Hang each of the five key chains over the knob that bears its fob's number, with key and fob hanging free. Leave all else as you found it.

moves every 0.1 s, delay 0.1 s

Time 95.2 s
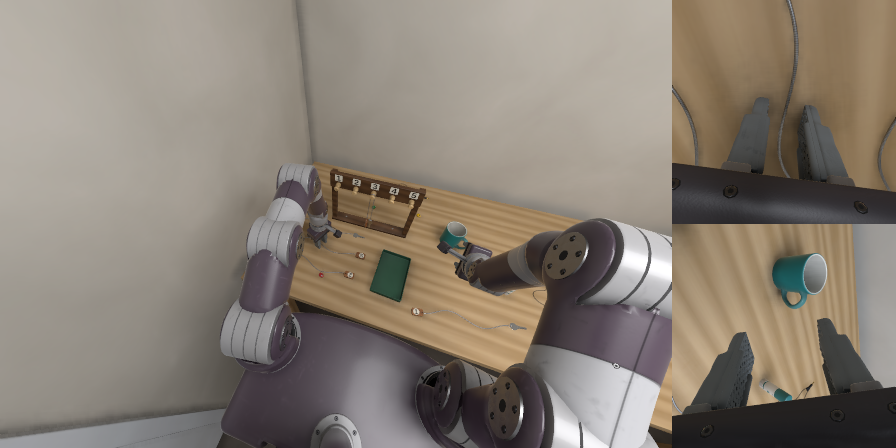C553 R599654337530571564531430564057e568551272 L483712380500600500433500426028e477593347

L500499499500500500472
hold
hold
hold
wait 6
L499486499503498499500
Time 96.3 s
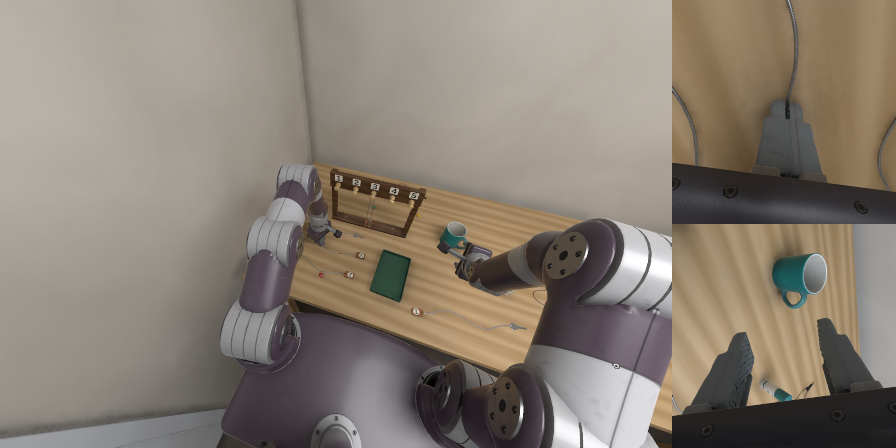C553 R599654337530571564531430564057e568551272 L483712380500600500433500426002e477593348

L500471499508496499500
L500458499512495498500
L500450498514494497500
L500445499515493496500
L500444499515493495500
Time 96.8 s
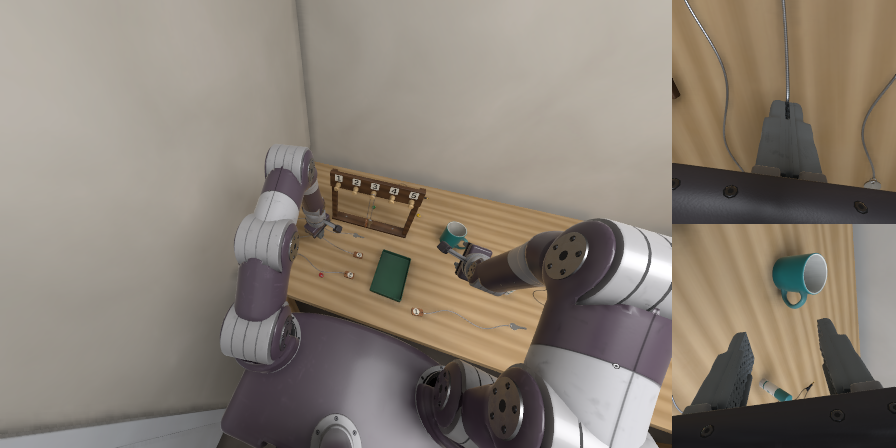C553 R599654337530571564531430564057e568551272 L483693380503598520440518422002e476576341

L500443500515493495500
L500443500515493495500
Re500500499 L502444500515493494500e495461466
L505444499515493493500
L515447498514494491500
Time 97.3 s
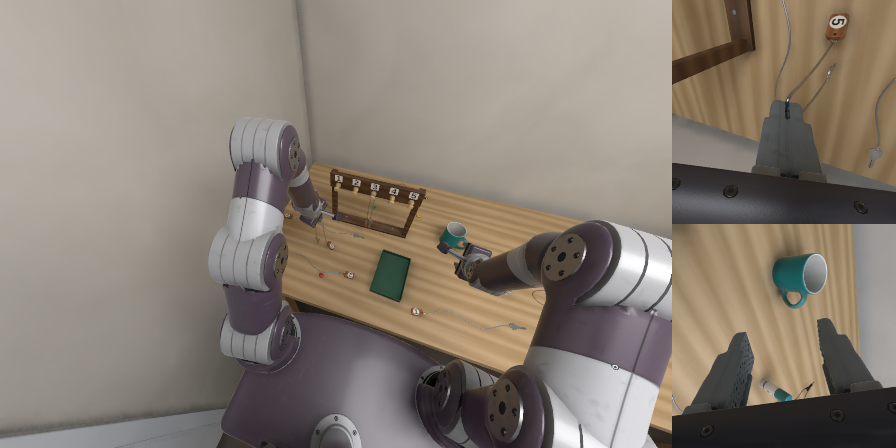C553 R599655337530571564531429564057e568552272 L483664380508588547453545424002e473554323

L527454496512495489500
L539465495508497488500
L549477494504498487500
L555489493501500487500
L557495492499501487500
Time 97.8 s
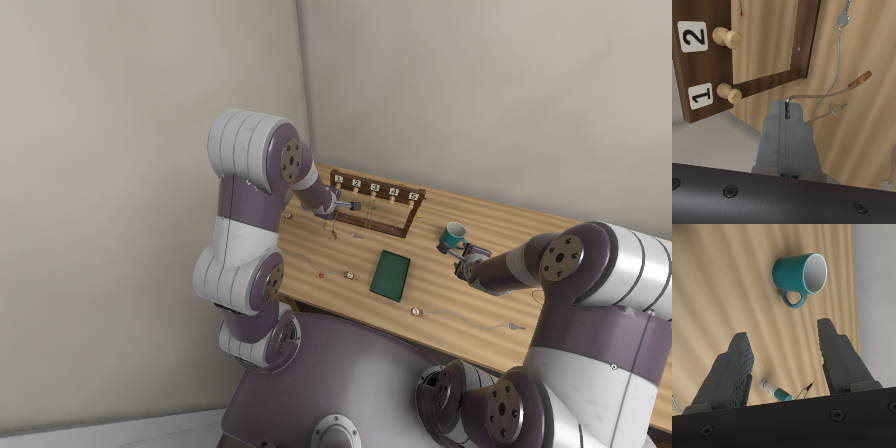C553 R599655337530571564531430564057e568552272 L501645378520576561470564430002e476543307

L558499491497501488500
L557500491496501489500
L557501491495500489500
L557500491495500488500
L555500491495500489500
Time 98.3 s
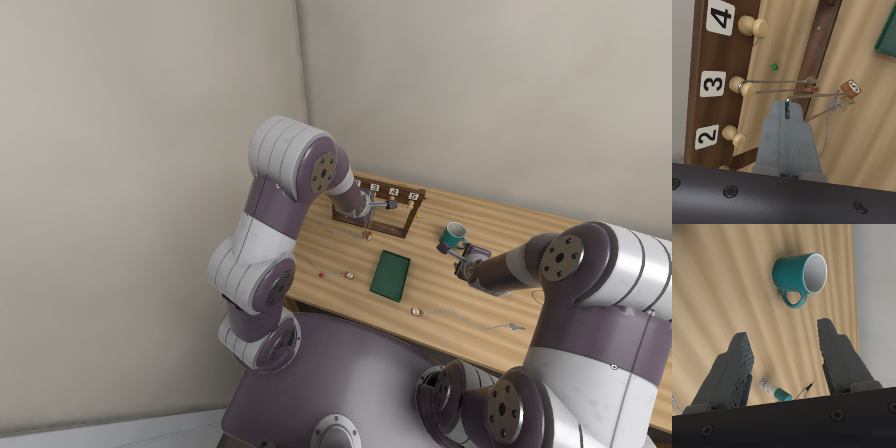C553 R599655337530571564531430564057e568552272 L531645374535574557484565425002e486546307

L551500491495500490500
L545499493495499491500
L538499494495499493500
L530500494496499495500
L523500495497499496500
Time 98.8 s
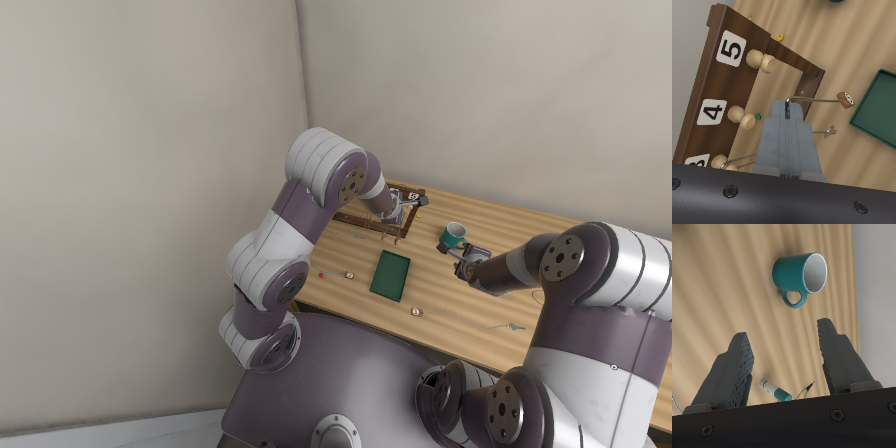C553 R599655337530571564531430564057e567552272 L553645372545573551494560420002e496550308

L515499497498500497500
L509499498499500498500
L504499498
L501499499500500499500
hold
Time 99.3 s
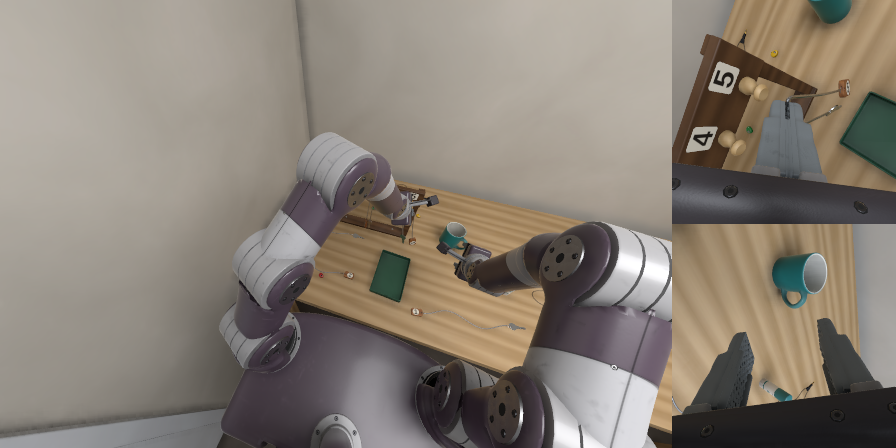C553 R599655337530571564531430564057e567552272 L561645370548573549497557418002e500552308

hold
hold
hold
L503501508501500500500
L508502518
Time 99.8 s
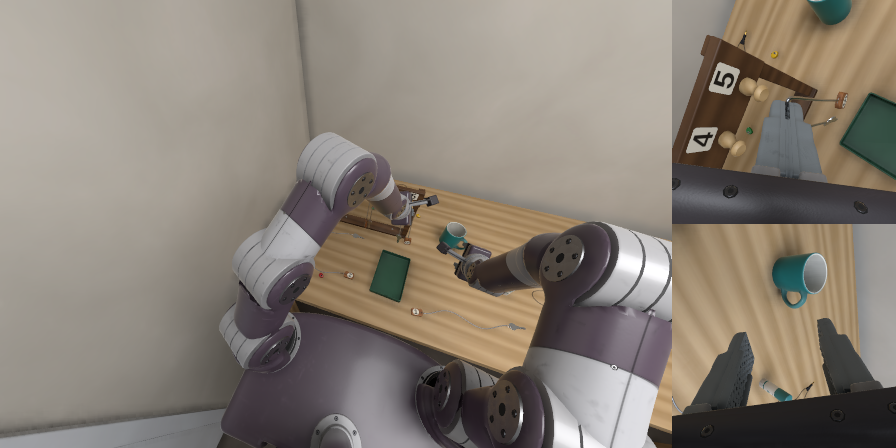C553 R599655337530571564531430564057e568552272 L561645371548572549497557418002e500553309

L509502521501499501500
L508501518
L506500516502500500500
L505499515502500500500
L503500513
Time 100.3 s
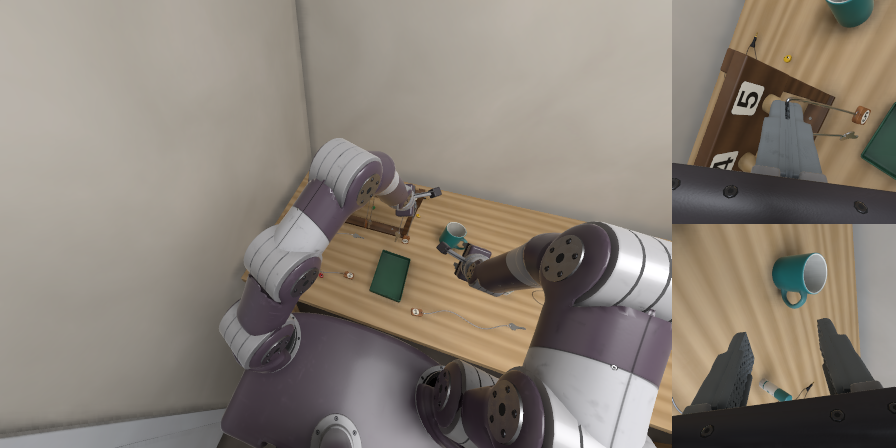C553 R599655337530571564531430564057e567552272 L565647381547572551497559419002e503558314

L502502510
L501501505
hold
hold
hold
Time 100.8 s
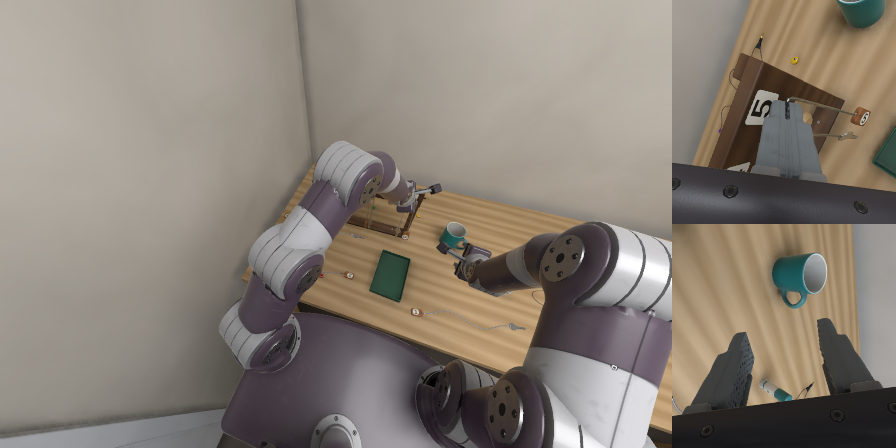C553 R599655337530571564531430564057e567552272 L567647385547572551497559420002e504561316

hold
hold
hold
hold
hold
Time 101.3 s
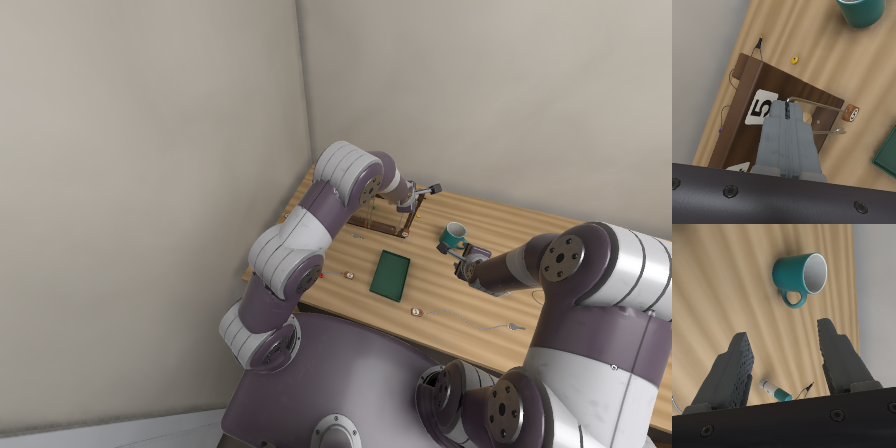C553 R599655337530571564531430564057e567552272 L567647385547572551497559420002e504561316

hold
hold
hold
hold
hold
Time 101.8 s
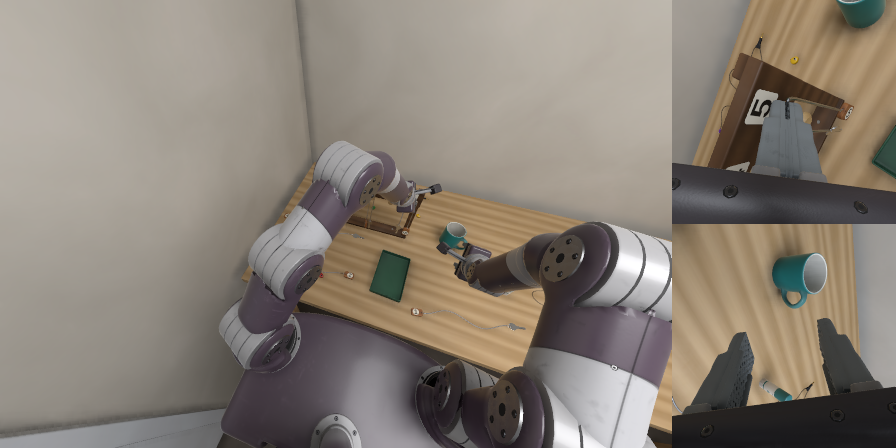C553 R599655337530571564531430564057e567552272 L567647385547572551497559420002e504560316

hold
hold
hold
hold
hold
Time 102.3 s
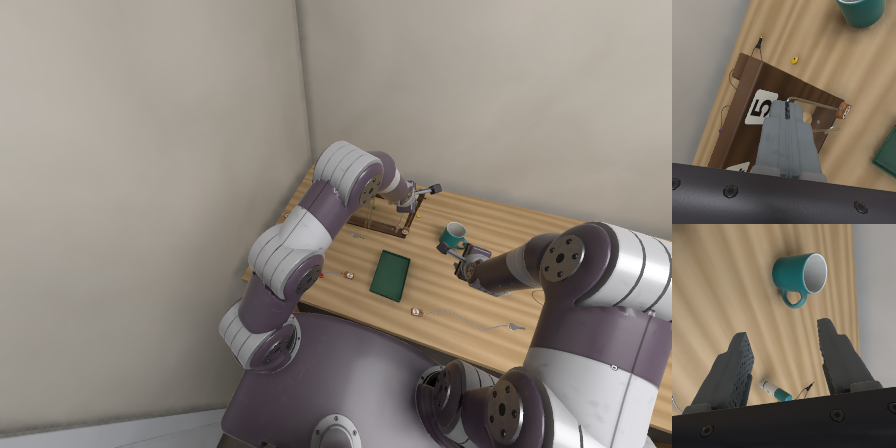C553 R599655337530571564531430564057e567552272 L567647385547572551497559420002e504560316

hold
hold
hold
L499499499500500500511
hold
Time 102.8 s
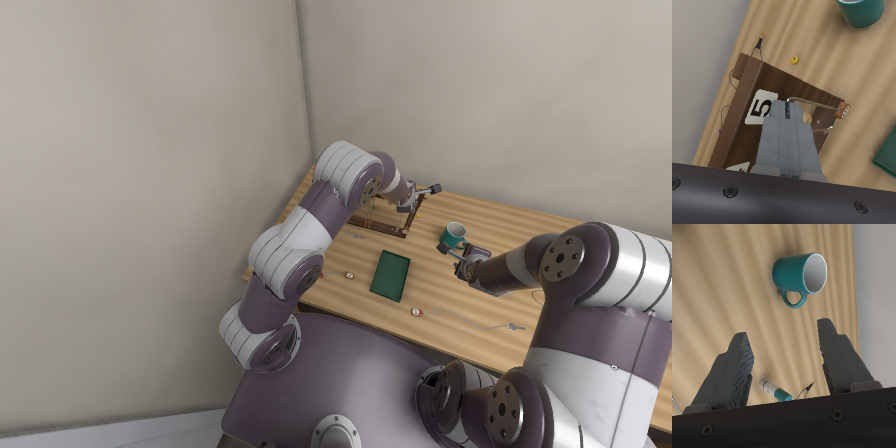C553 R599655337530571564531430564057e567552272 L567647385547572551497559420002e504560316

hold
hold
L497497493
L493492481
L483492473500501500504
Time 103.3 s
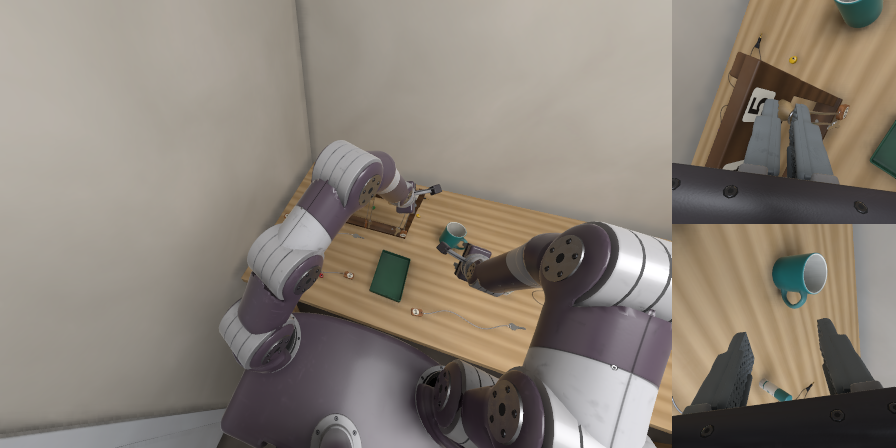C553 R599655337530571564531430564057e567552272 L566647383547572551497559419013e504560316

L471498472502503503500
L463510483505506507506
L458523501508507510500
L457532514509508512506
L457534518509508514500
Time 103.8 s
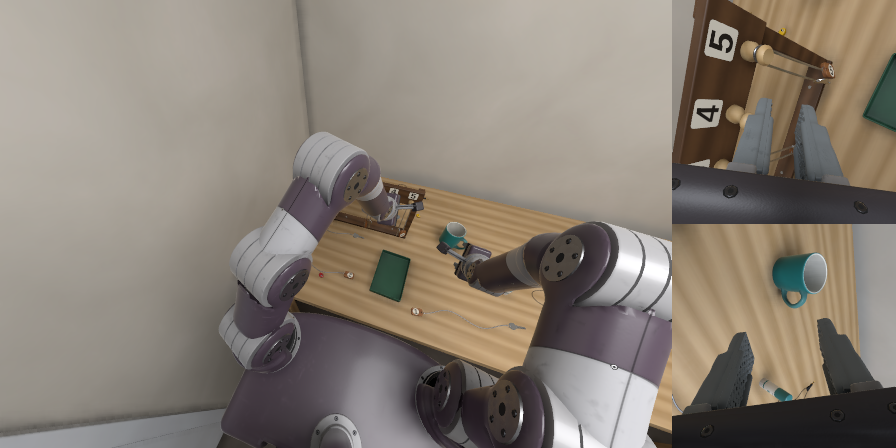C553 R599655337530571564531429564057e568552272 L549652376544572554484565426029e498554312

L456534517508507514506
L456532516508507514500
L456532516506506514504
L456533517503506515500
L457533517499505515503
